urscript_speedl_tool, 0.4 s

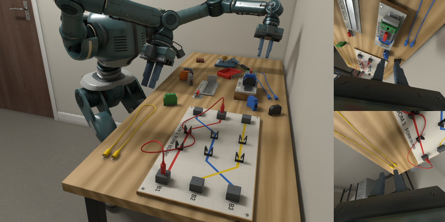R -55 320 831, -30 86 -41, 73 -7 -68, 23. L 423 313 1179, -24 85 -47, 96 15 -22, 23. Base. Camera 498, 0 45 89, 100 -1 0

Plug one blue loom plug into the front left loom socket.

speedl(in_tool([0.001, 0.001, 0.000, 0.00, 0.00, 0.00]), a=5) # right
rq_move(201) # right
speedl(in_tool([0.000, 0.000, 0.000, 0.00, 0.00, 0.00]), a=5) # left
rq_move(201) # left
set_base([-0.002, 0.094, -0.104])
